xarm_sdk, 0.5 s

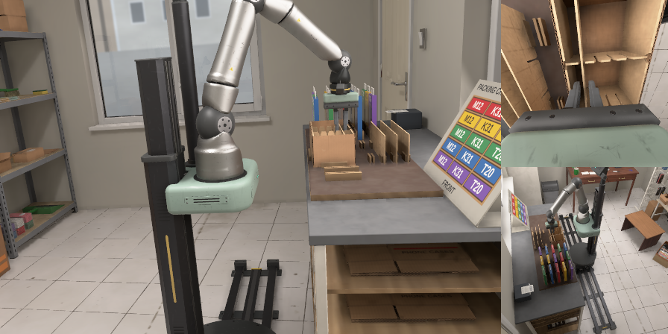R 427 214 970, 0 0 -100, -100 0 0, 16. Base. Camera 298 -1296 1251, -12 96 -25, 99 11 -7
arm.set_servo_cartesian([426.5, 213.7, 969.8, 179.9, 0.0, -89.8])
arm.set_gripper_position(122)
base.move(0.0, 0.0, 0.0)

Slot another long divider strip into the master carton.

arm.set_servo_cartesian([467.3, 231.6, 1012.8, 179.9, 0.0, -89.8])
